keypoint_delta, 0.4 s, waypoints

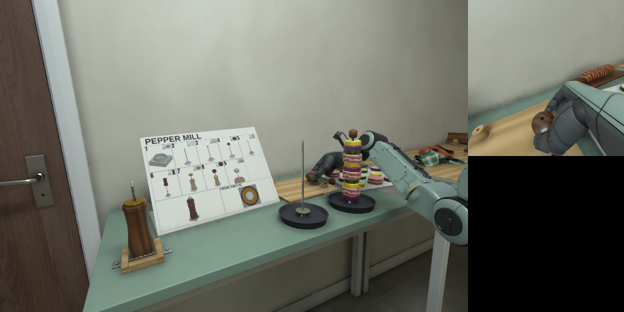R 319 277 924, -69 70 17, 24 0 97, 30, tips 19 22 149, 20 90 150, 8 52 85, -13 49 75. Base. Camera 325, -1 19 98, 100 6 0

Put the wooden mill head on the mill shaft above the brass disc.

R505433492504502503492501475t501515497i501484497m500500495r500501496
